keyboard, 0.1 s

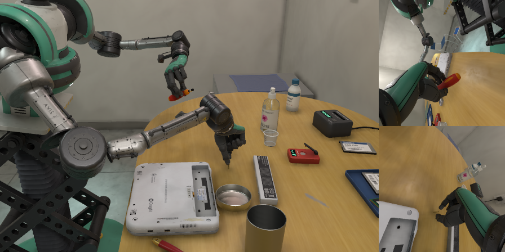R 113 535 896, 17 98 -6, 30 0 96, 5, tips 15 32 125, 16 60 125, 6 44 74, -10 40 66, -22 39 60. L -31 433 1167, 35 83 -44, 52 22 82, 14, tips 15 -32 124, 23 -62 125, 6 -60 125, -10 -42 56, -22 -42 51. Camera 574, 0 43 90, 100 0 0

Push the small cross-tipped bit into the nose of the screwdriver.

R> f2 x1 L> x14
